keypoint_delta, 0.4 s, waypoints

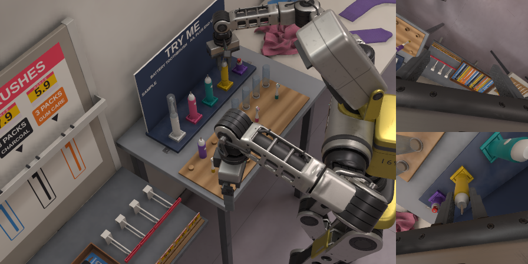R -12 1389 1446, 0 100 1, -93 0 -38, 27. L 6 1037 683, 0 100 0, -27 0 -96, 110. Base. Camera 1514, -6 77 63, 100 8 0

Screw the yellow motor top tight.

R500500501494501460506501535 L500500500 B500500500
